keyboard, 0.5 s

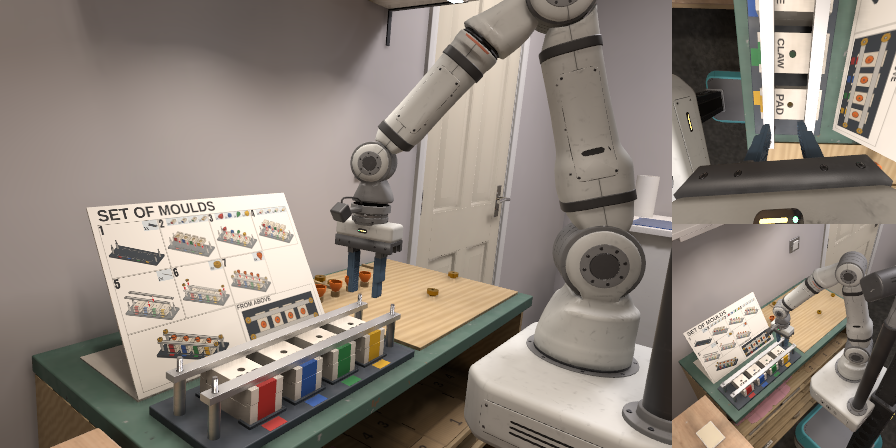R 69 273 859, 0 100 -1, -84 1 55, 37. Base. Camera 1286, 1 18 98, 100 -6 0

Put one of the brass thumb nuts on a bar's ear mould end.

> d69 f12 w122 q7
